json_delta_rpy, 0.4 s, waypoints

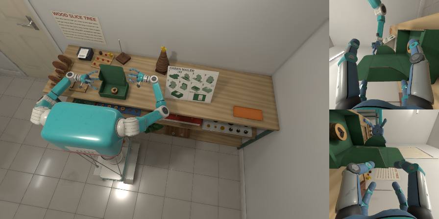R 549 -145 999, 16 99 -3, 70 -10 71, 59, tips 0 -36 123, 37 0 123, 0 36 123, -37 0 123. L 486 134 946, -2 -100 1, -71 1 -71, 126, tips 0 73 124, 73 0 123, 0 -72 123, -73 0 123. Base. Camera -318 -480 2176, 45 1 -90, 12 -99 5

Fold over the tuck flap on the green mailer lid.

{"right": {"position": {"x": 0.0, "y": 0.0, "z": -0.1}, "thumb": {"thumb_x": 0.0, "thumb_y": 0.2, "thumb_z": -0.1}, "index": {"index_x": -0.3, "index_y": 0.0, "index_z": -0.1}, "middle": {"middle_x": 0.0, "middle_y": 0.1, "middle_z": -0.1}, "ring": {"ring_x": -0.5, "ring_y": 0.0, "ring_z": -0.1}}, "left": {"position": {"x": -4.4, "y": -9.0, "z": -25.1}, "rotation": {"roll": 0.0, "pitch": 0.1, "yaw": 0.7}, "thumb": {"thumb_x": 0.0, "thumb_y": 0.9, "thumb_z": 0.1}, "index": {"index_x": -0.1, "index_y": 0.0, "index_z": 0.1}, "middle": {"middle_x": 0.0, "middle_y": -0.9, "middle_z": 0.4}, "ring": {"ring_x": -0.8, "ring_y": 0.0, "ring_z": 0.5}}}
